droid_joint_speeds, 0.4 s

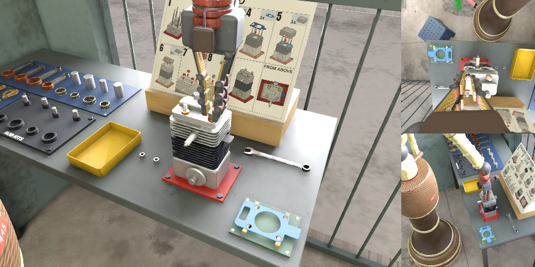R joints -13 20 38 89 0 32 143, 572 124 225, 0 0 -100, -76 65 0, 12. Torso joints 408. Camera 403 -329 542, 24 75 -62, 95 -31 -1

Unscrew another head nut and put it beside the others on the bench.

[0.00, 0.00, 0.00, 0.00, -0.01, 0.00, -0.27, 0.94, 0.000]
